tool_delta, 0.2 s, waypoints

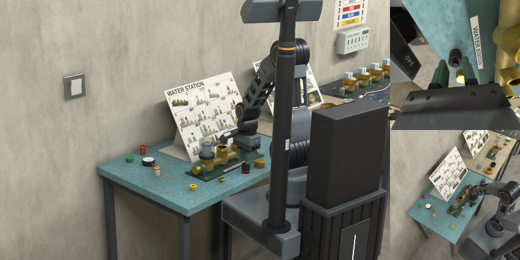R 191 828 1931, 0 100 0, -60 0 80, 30. Camera 885, 0 35 94, 100 0 0

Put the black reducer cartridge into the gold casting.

R498501509500499502478
